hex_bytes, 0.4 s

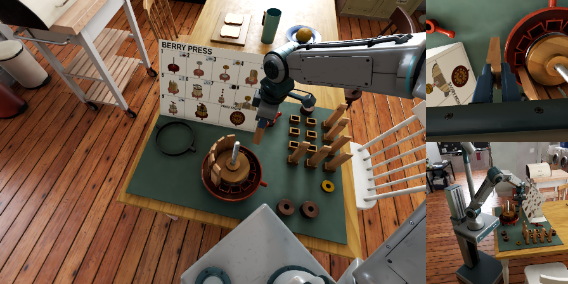R 154 528 364, 1 100 0, -35 0 -94, 10. Base. Head 52 61. Camera 764, 0 87 49, 100 0 0

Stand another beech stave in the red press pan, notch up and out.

61BA3482581280383FFFF800800800800800
